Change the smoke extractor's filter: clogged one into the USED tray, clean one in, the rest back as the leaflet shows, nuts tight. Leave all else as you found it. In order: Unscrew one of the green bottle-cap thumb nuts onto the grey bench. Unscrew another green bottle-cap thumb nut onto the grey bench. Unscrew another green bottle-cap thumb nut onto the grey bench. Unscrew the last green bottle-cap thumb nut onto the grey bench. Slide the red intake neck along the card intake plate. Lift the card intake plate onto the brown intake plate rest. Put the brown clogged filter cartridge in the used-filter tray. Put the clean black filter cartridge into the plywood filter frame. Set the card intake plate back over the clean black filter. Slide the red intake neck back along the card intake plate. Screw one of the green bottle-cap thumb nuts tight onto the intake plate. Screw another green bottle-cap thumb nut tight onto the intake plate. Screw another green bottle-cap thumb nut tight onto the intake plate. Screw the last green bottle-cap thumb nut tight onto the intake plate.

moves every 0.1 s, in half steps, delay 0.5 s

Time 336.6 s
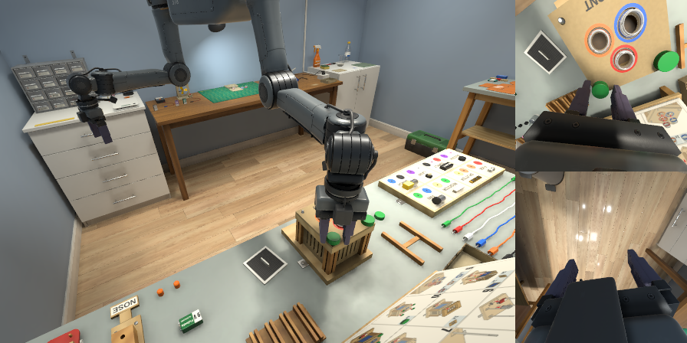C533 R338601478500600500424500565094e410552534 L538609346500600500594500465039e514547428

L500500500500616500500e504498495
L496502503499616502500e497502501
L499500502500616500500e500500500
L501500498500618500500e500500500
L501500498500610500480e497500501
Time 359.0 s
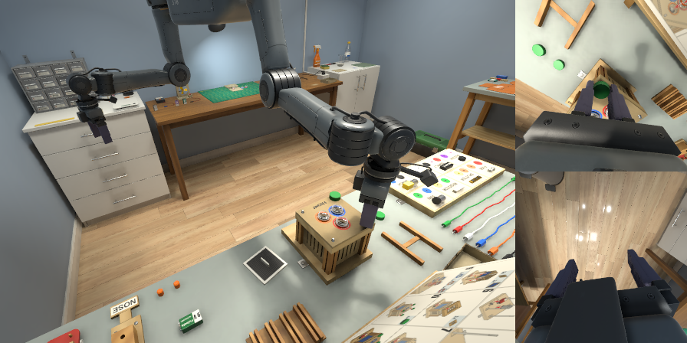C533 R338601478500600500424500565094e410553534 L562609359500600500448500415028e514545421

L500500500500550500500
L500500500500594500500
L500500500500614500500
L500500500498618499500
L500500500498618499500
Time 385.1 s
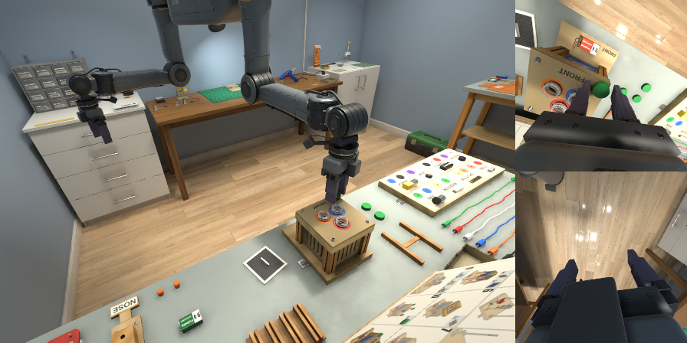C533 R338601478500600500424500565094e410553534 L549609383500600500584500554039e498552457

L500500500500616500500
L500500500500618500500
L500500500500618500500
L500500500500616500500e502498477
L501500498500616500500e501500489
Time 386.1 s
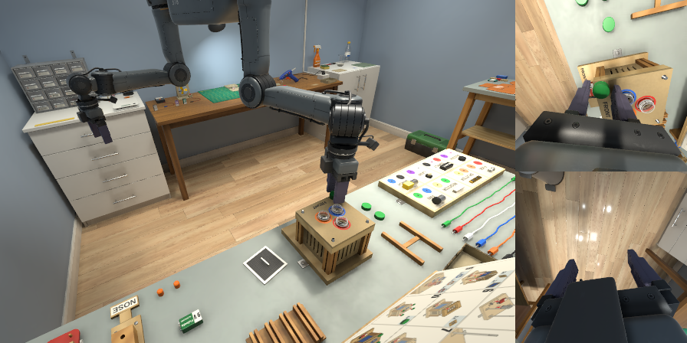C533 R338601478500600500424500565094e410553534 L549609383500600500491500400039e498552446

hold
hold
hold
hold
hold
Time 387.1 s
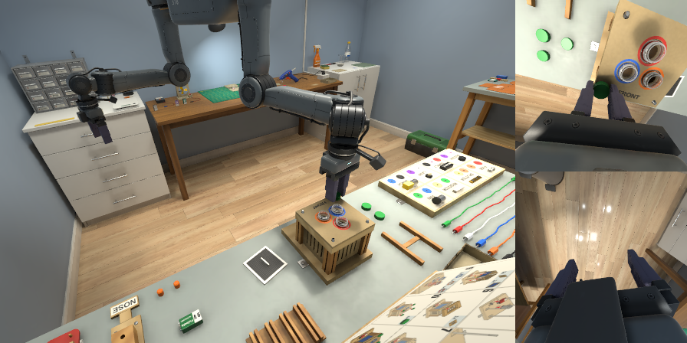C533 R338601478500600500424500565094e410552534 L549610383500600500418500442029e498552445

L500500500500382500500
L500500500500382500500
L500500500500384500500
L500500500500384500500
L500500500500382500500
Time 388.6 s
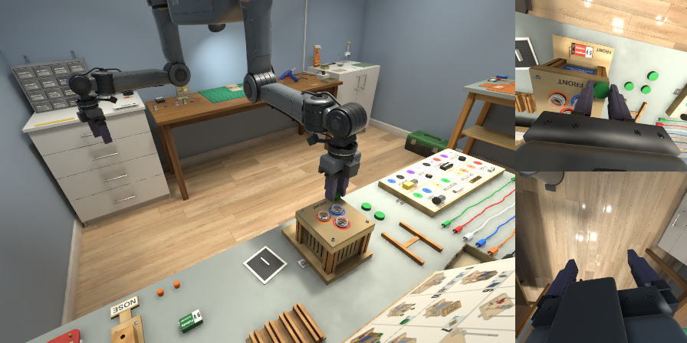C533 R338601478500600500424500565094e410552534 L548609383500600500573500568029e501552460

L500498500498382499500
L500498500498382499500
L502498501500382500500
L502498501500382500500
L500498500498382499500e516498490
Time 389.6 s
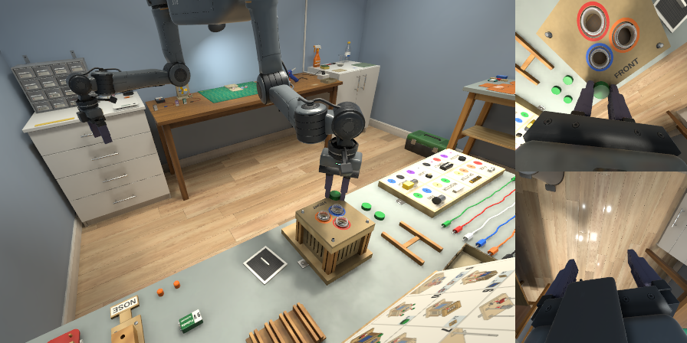C533 R338601478500600500424500565094e410552534 L548609383500600500401500515029e512552455

L500498500500434500500e510498498
L500496500500476500500
L500496500e501498507
L500494500e503500508
L500492500e507498508
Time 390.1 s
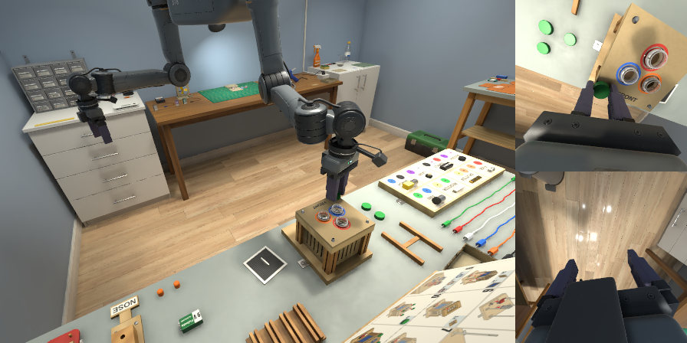C533 R338601478500600500424500565094e410553534 L549609383500600499440499420029e513552454

L500492500e508498506
L500494500e505498504
Le502498501
hold
hold
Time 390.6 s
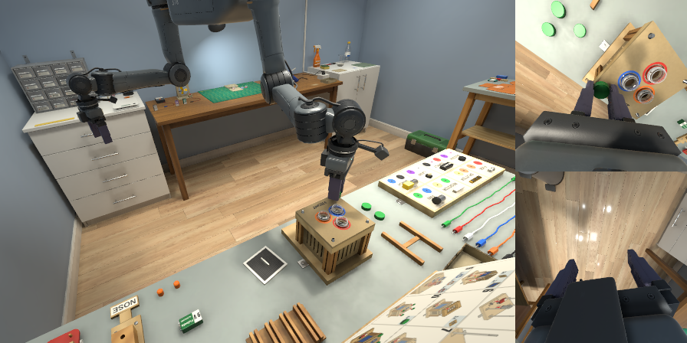C533 R338601478500600500424500565094e410553534 L549608383500600500449500414029e514552456

L500488500
L504478502502508501500
L522484515502544501500
L541494526500580500500
L550500535500598500500
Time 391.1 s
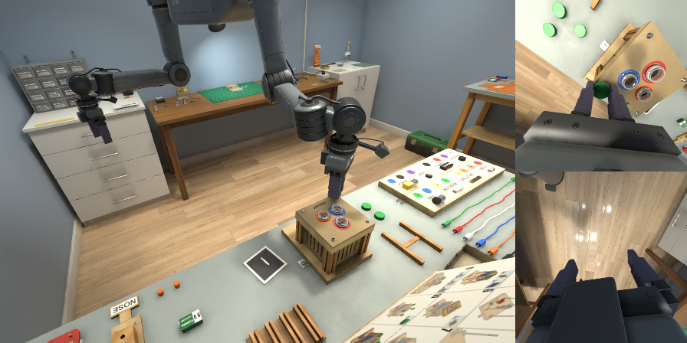C533 R338601478500600500424500565094e410552534 L549607383500600499449500414029e515551456

L551504538500602500500
L550512535498602499500
L547524532498602499500
L538540527500602500500
L530550521501602498500
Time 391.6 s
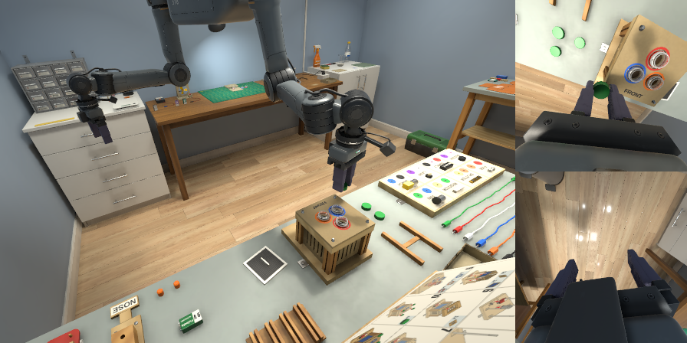C533 R338601478500600500424500565094e410552534 L556604388500600500413500450029e515551460

L520556514499602497500
L514560511498602499500
L510564507500600500500
L509564504500600500500
L505562503500602500500e514500507
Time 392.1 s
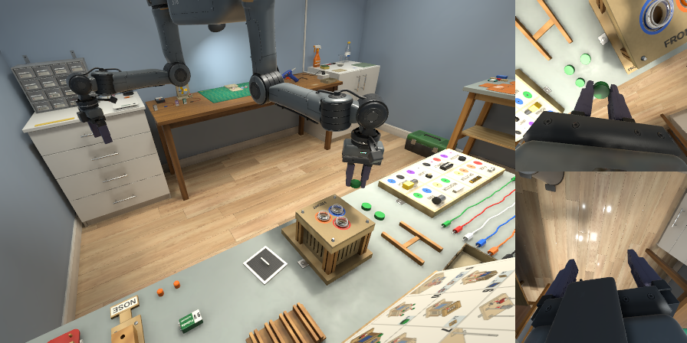C533 R338601478500600500424500565094e410552534 L567612396499600500410499543029e504552456

L502560501498602499500e524500514
L502552501498602499500
L500542500497594501500
L500530500500558500500
L500520500
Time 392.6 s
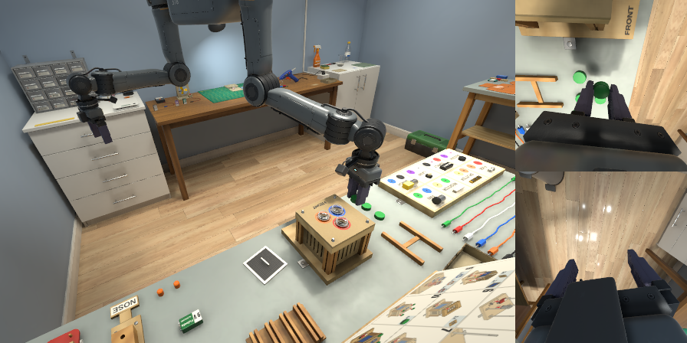C533 R338601478500600500424500565094e410552534 L570629398500600501484499599029e503552453

L500510500500502500500
L500504500500500500510
L500502500
hold
hold
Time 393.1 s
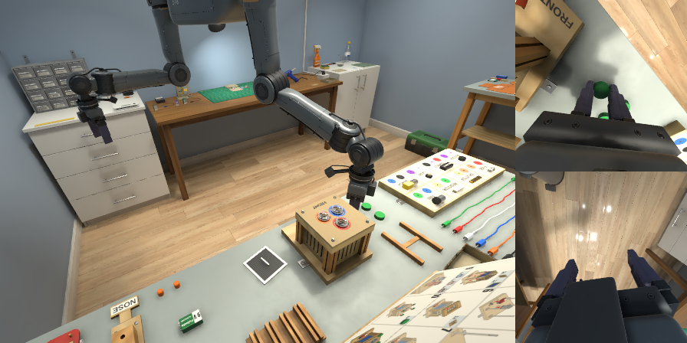C533 R338601478500600500424500565094e410552534 L570640398500600500548500588029e510552456

hold
hold
hold
hold
L500470500500508500500
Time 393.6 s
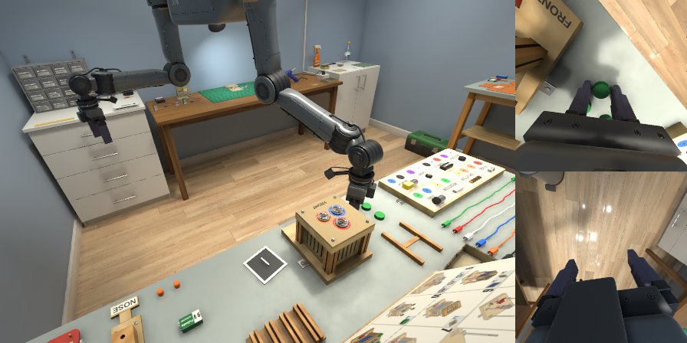C533 R338601478500600500424500565094e410552534 L570641398500600500548500588039e510552456

L500434500500518500500
L496406494499522502500
L493390488499522502500
L486386473500520500500
L477392460502520501500
L463420435502522501500
L448452410500522500500
L440478400500522500500
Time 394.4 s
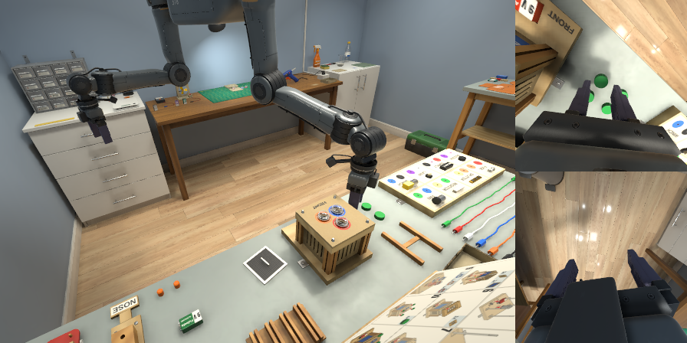C533 R338601478500600500424500565094e410552534 L570625397500600500558500581039e504552456

L440494400500522500500
L445500407500522500500
L453504422500520500500
L465514443499520502500
L479522465499520502500
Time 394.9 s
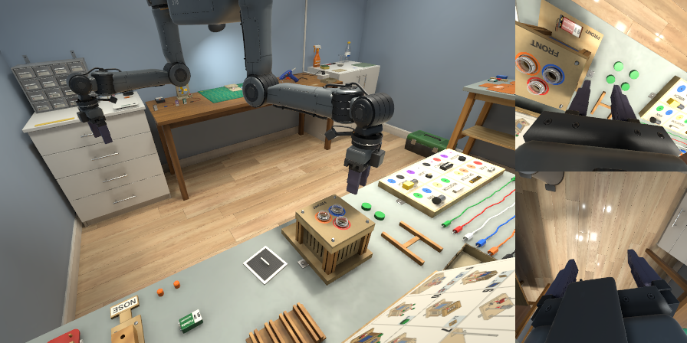C533 R338601478500600500424500565094e410552534 L560604381500600500573500568039e502552448

L490524484
L498520495498504499500
L500514500
L500508500500500500484
hold
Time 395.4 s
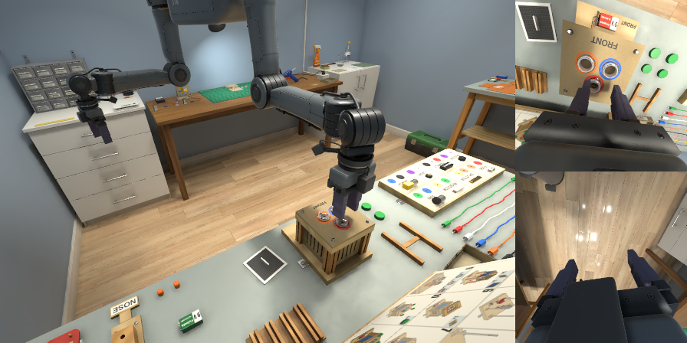C533 R338601478500600500424500565094e410552534 L547606360500600501585500552039e508551439

hold
hold
hold
hold
hold
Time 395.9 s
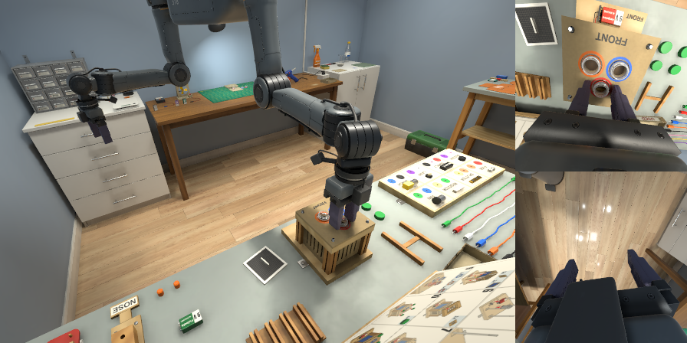C533 R338601478500600500424500565094e410552534 L546610359500600500587500549039e509551440

hold
hold
hold
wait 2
L500498500
L500494500
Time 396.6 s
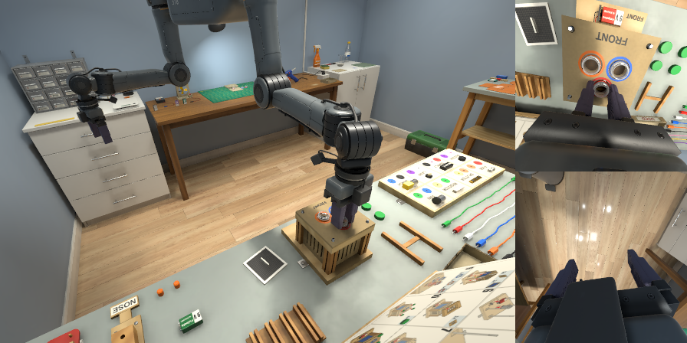C533 R338601478500600500424500565094e410552534 L546610359500600500587500549027e509551439

L500490500
L498490499
L486490491
L472492484
L465496481
L467500482
L472506484
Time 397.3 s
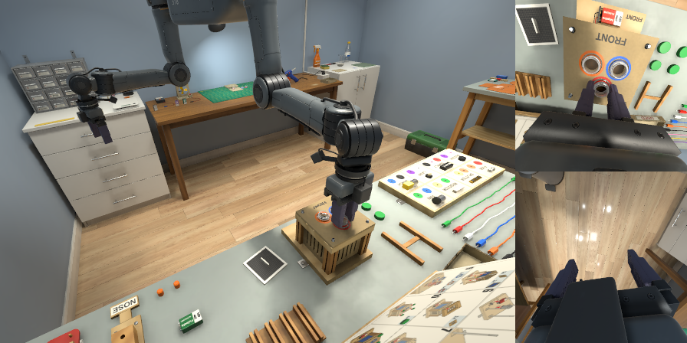C533 R338601478500600500424500565094e410552534 L546608359500600500587500549027e509551439

L476508486
L486508493
L495506497499500502512
hold
hold
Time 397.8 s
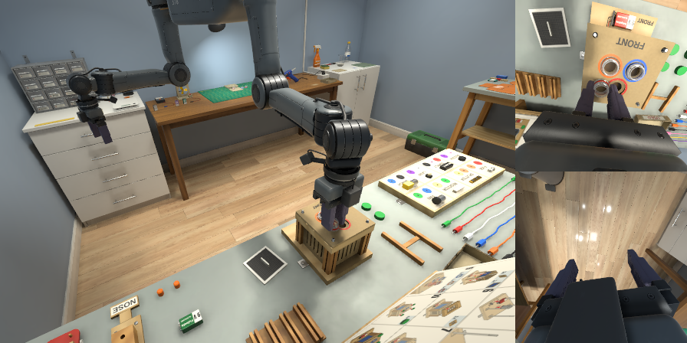C533 R338601478500600500424500565094e410552534 L538607354500600500587500549027e508551438

hold
hold
hold
hold
hold
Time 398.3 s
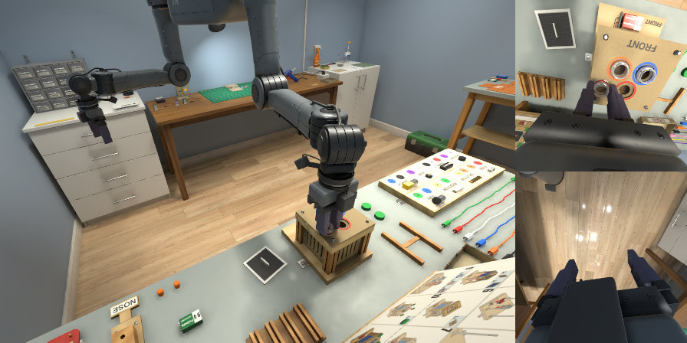C533 R338601478500600500424500565094e410552534 L536609353500600500587500549027e507551438

L500484500
L501472503500508500540
L504476515500544500540
L507488532500582500540
L508496544500600500540
L508500544500604500540e477502507
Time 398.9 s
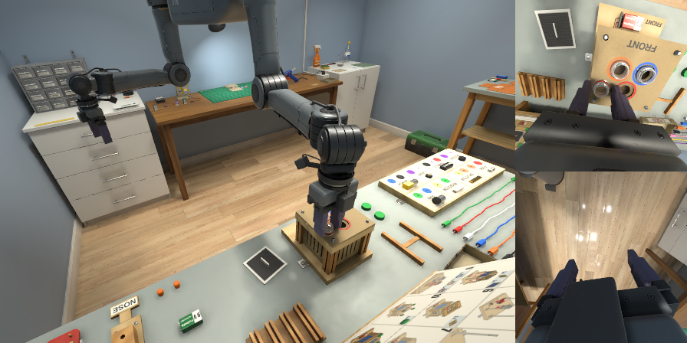C533 R338601478500600500424500565094e410552534 L536607353500600500587500549039e507551437

L509500542500604500540e476500499
L509502542500602500530e477500498
L506506538500602500500e480498495
L504508533500596500500
L504506520500560500500
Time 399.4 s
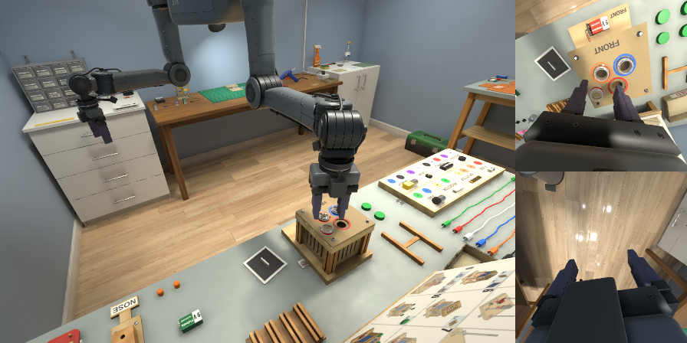C533 R338601478500600500424500565094e410553534 L538604362500600500598500479062e502551440

hold
hold
hold
L501510498
L501522498
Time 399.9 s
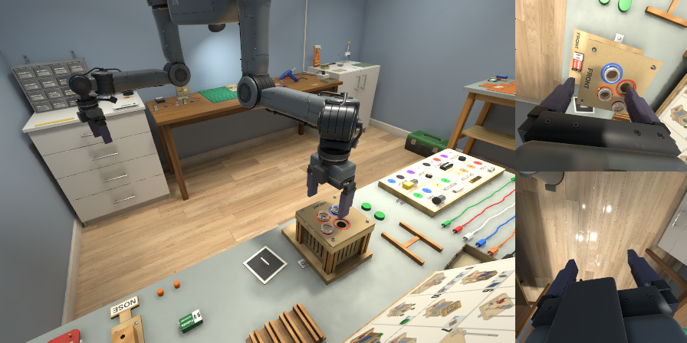C533 R338601478500600500424500565094e410552534 L540605371500600500549500413092e497551439

L500526500
L499522502
L497514501
L500508500500500500480
hold
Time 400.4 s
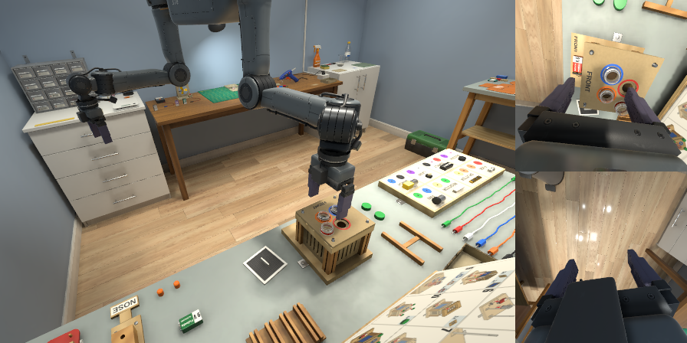C533 R338601478500600500424500565094e410552534 L540608371500600500549500413092e500551441

hold
hold
hold
hold
hold
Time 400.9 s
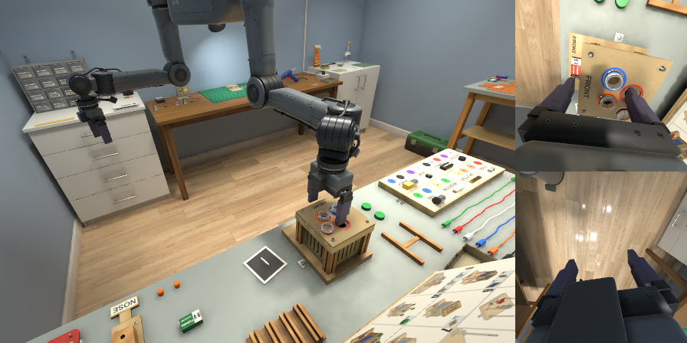C533 R338601478500600500424500565094e410552534 L540611371500600500549500413092e504552443

L500500500500500500494
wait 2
L500498500
L500494500
L500492500
L500488500
L498484499
L498484499
L500484500
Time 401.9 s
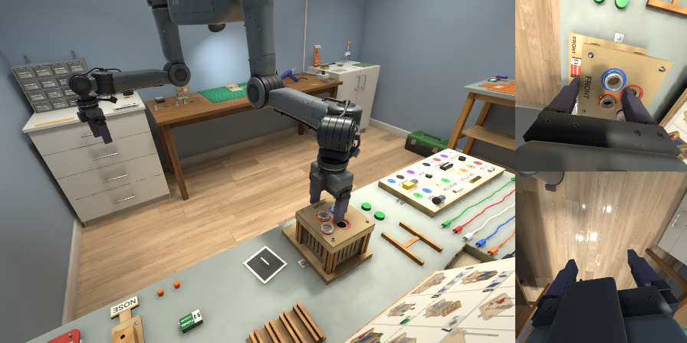C533 R338601478500600500424500565094e410552534 L540611371500600500549500413076e504552443

L500482500
L500486500
L500490500
Le499502506
hold
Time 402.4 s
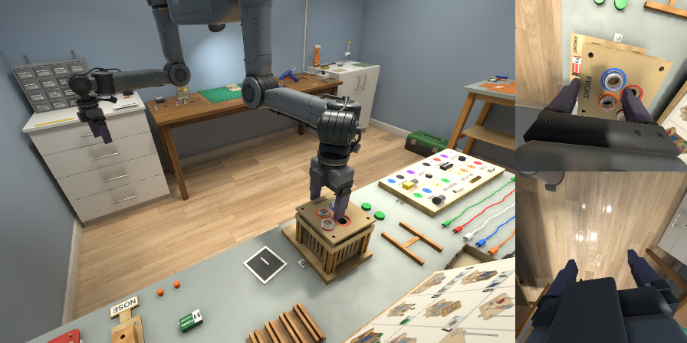C533 R338601478500600500424500565094e410552534 L539607371500600500549500413076e499551440

hold
hold
L529500501
L561500503
L589498503
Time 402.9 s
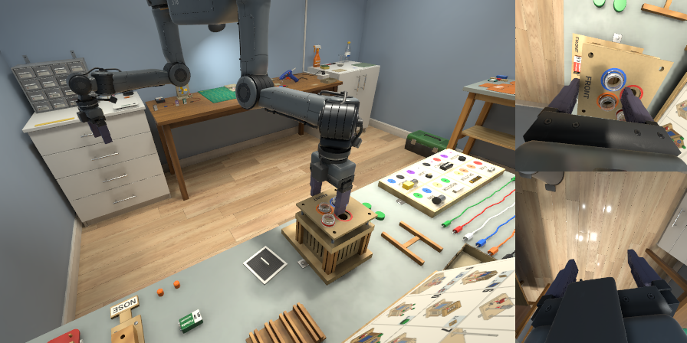C533 R338601478500600500424500565094e410552534 L540605371500600500549500413076e497551440

L600498504
L607500505
L607500505
L604498506
L602502505
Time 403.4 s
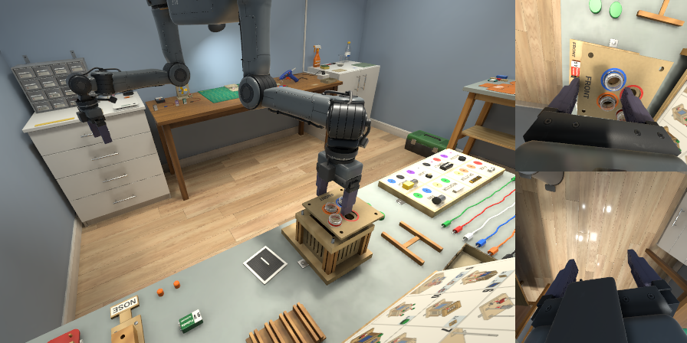C533 R338601478500600500424500565094e410552534 L548605371499600500549500413076e503550436

L594524503
L583546503
L558572504
L534590503
L516594503
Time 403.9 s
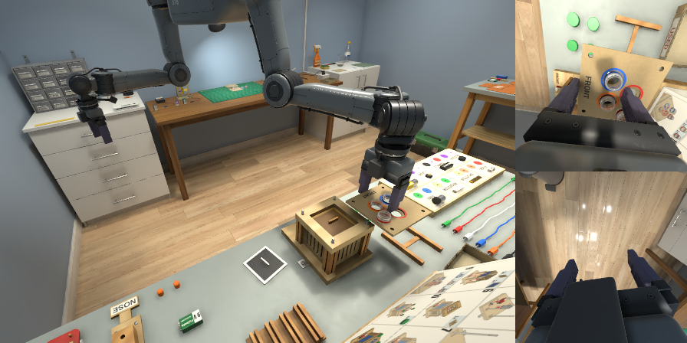C533 R338601478500600500424500565094e410552534 L577605372499600500549501413076e524546432

L508582502
L503564499
L498546499
L497530501
L500520500
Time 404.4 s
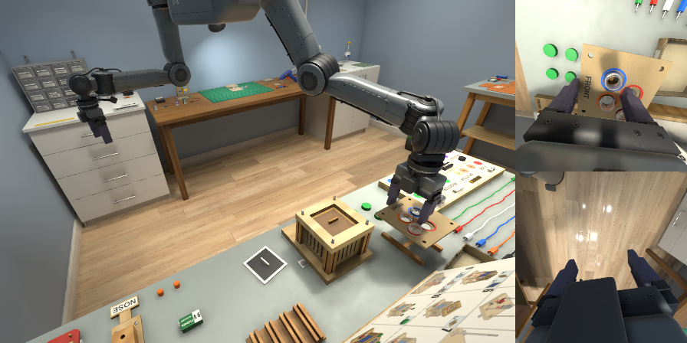C533 R338601478500600500424500565094e410552534 L594622373499600501549501413076e545538435

L500512500
L498506499500500500510
L498502499500500500508
hold
hold
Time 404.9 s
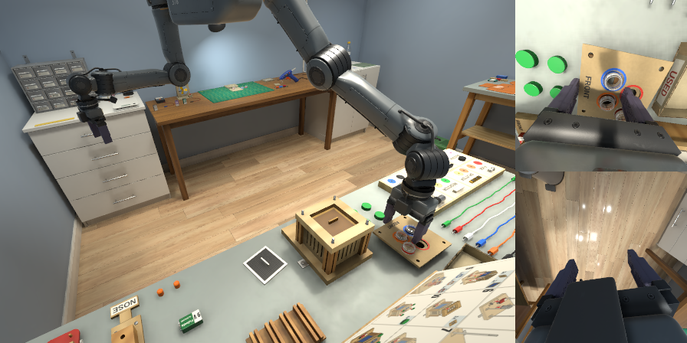C533 R338601478500600500424500565094e410552534 L595636373500600500549500413076e548535430

hold
hold
hold
hold
L500492500
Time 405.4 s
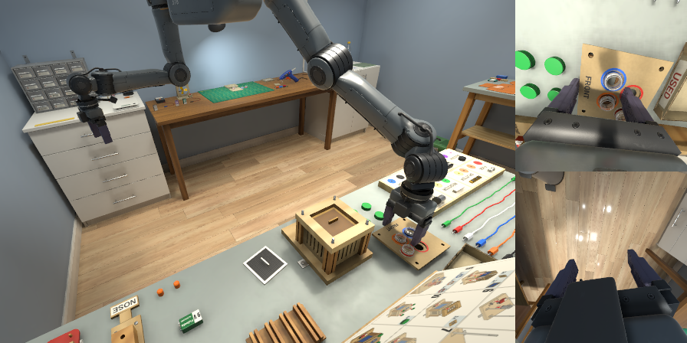C533 R338601478500600500424500565094e410552534 L595637373500600500549500413086e548535430

L500480500
L498460499
L495436497500500500460
L488410497500500500460e467528526
L477394498500500500460
L450400493
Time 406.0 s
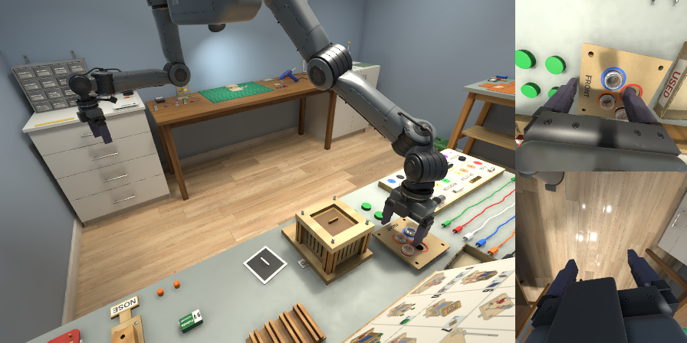C533 R338601478500600500424500565094e410552534 L595635373500600500549500413084e548535431

L426418488502500501460
L401454483502500501468
L385484480
L378500481
L380502477
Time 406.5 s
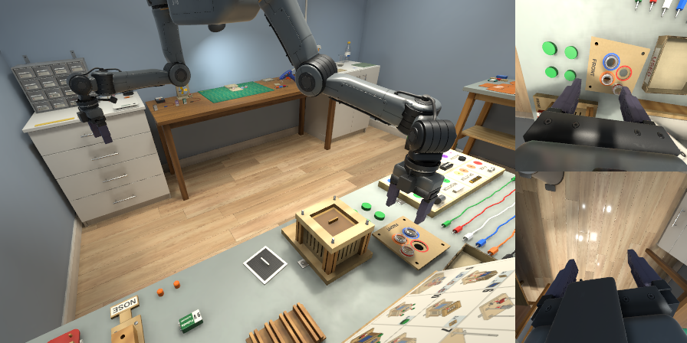C533 R339601478500600500424500565094e410553534 L589611372501600499549499413056e536543435

L394502480
L410504483
L436514489
L461522494
L481516498
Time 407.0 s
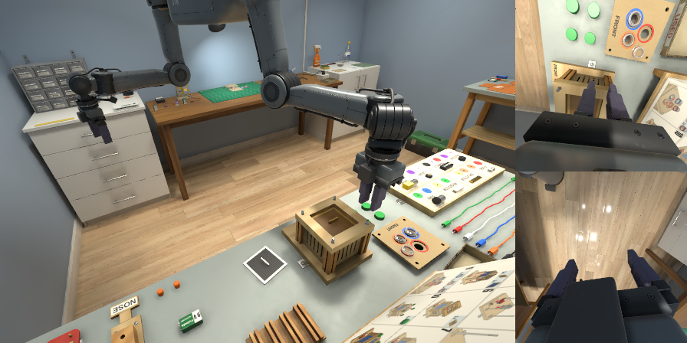C533 R338601478500600500424500565094e409553534 L559605367501600500549500413024e511549433

hold
hold
hold
L502512501
L500524500
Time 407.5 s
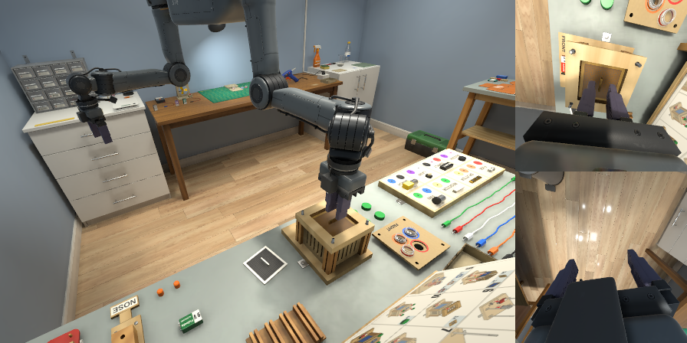C533 R338601478500600500424500565094e409553534 L543609365501600500549500413024e507551438

L502526501
L500522500
L498514499
L500508500499500502476
hold
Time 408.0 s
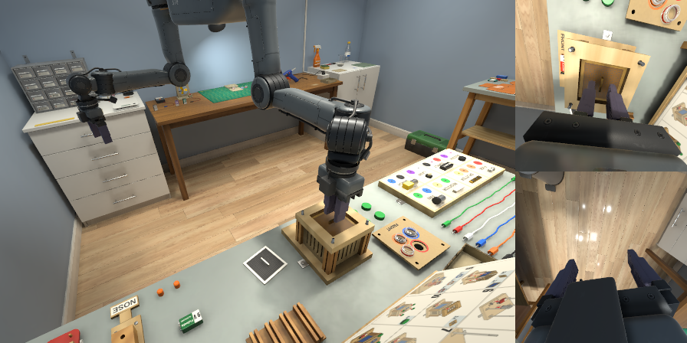C533 R338601478500600500424500565094e410553534 L543611364500600500549500413024e509551439

hold
hold
hold
hold
hold
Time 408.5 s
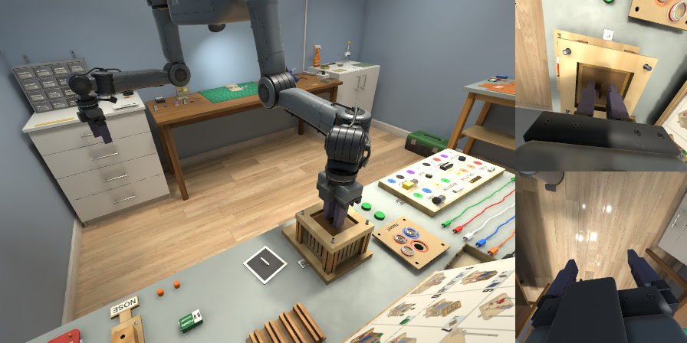C533 R338601478500600500424500565094e410553534 L543615364500600500549500413024e513551441

hold
hold
hold
L500496500
L500490500
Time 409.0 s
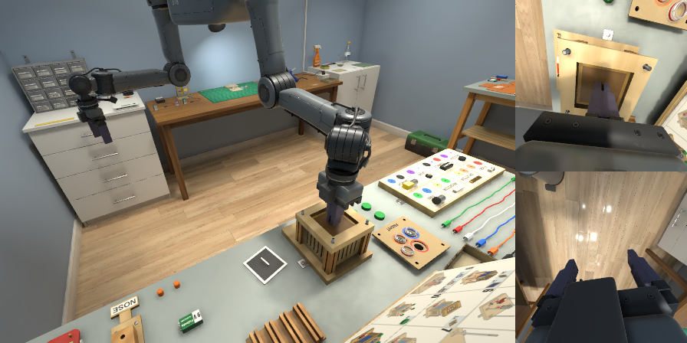C533 R338601478500600500424500565094e410553534 L543615364499600500549500413003e513551441

L500482500
L500476500
L500470500
L500466500
L500470500
L500478500
L500490500
hold
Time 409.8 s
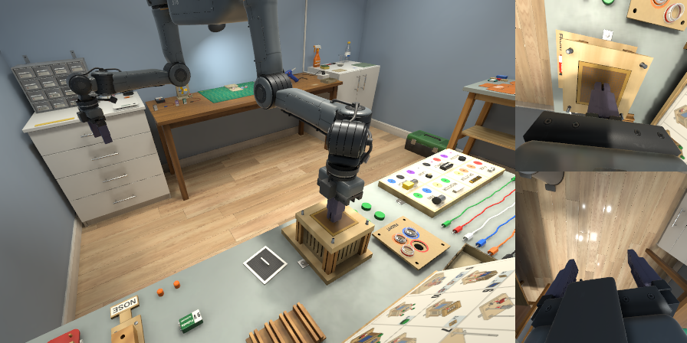C533 R338601478500600500424500565094e410553534 L543610364499600500549500413003e507551438

hold
hold
B497505499
B491515499
B485526500
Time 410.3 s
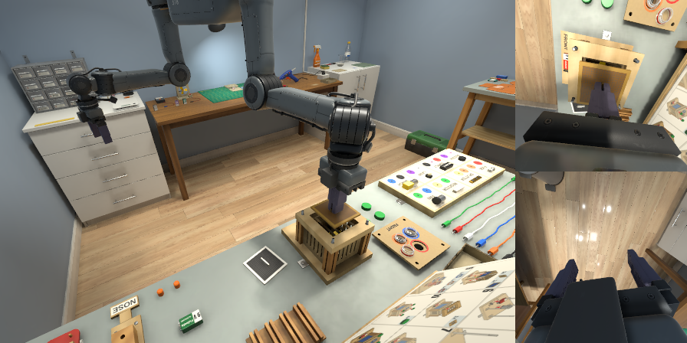C533 R338601478500600500424500565094e410553534 L543604364499600500549500413003e502550435

B479535500
B474543500
B471549500
B469553500
B468555500
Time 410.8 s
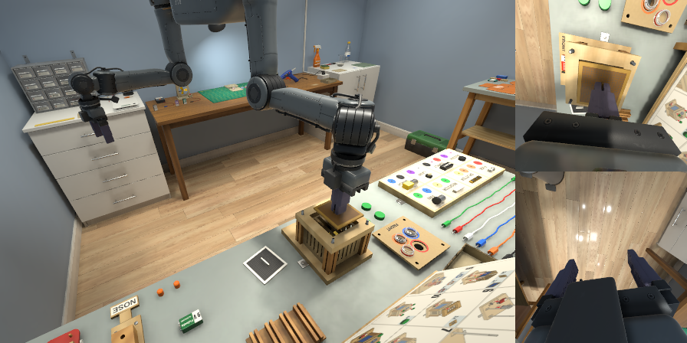C533 R345601477500600500424500565094e416553533 L549605363500600500549500413003e509550434

B468555500
B470552500
B473546500
B477540500
B482532500
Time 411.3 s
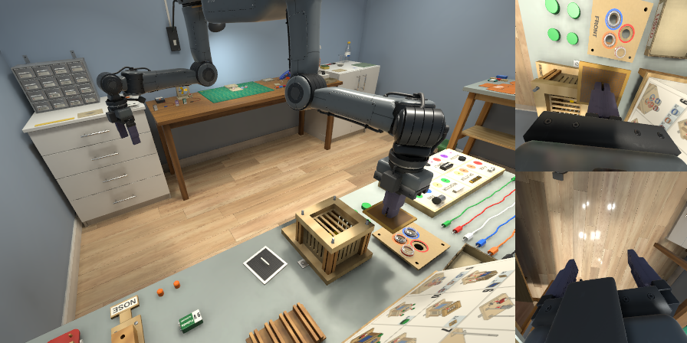C533 R376601472500600500424500565094e447553527 L581604358500600500549500413003e540550428

B487522500
B493511500
hold
hold
hold
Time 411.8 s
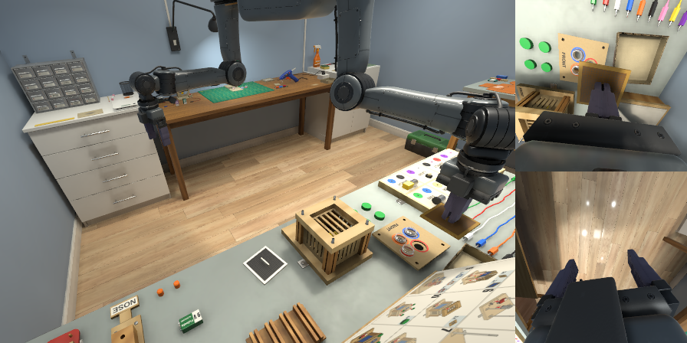C533 R404601467500600500424500565094e475553522 L609604352500600500549500413003e567550423

hold
hold
hold
hold
L521504479500496500500
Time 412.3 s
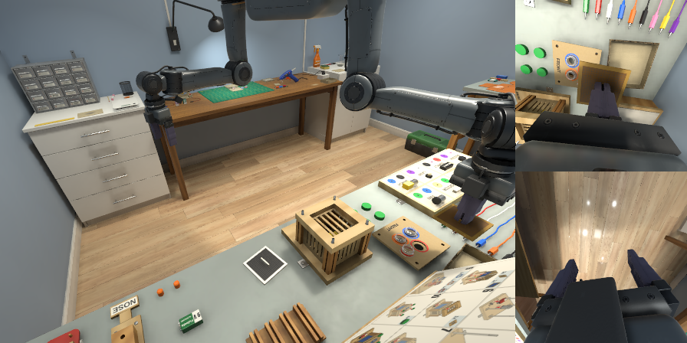C533 R406601466500600500424500565094e478553522 L611604352499600500549500413003e571550423

L541514456500494500500
L556534440500494500500
L553560441498494499500
L538580458498494499500
L522586477497492501500
L509576491497492501500
